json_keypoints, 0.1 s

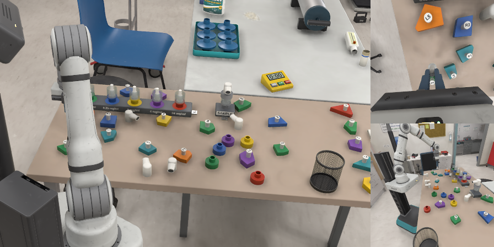R 376 365 104, 1 1 -100, 48 -88 0, 11. Base. Camera -646 -695 1109, 70 41 -58, 54 -84 5
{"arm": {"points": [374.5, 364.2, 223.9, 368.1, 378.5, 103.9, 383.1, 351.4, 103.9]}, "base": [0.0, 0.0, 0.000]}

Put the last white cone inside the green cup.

{"arm": {"points": [393.3, 374.0, 245.7, 389.2, 383.3, 125.7, 398.9, 365.8, 125.7]}, "base": [-0.2, 0.0, 0.000]}
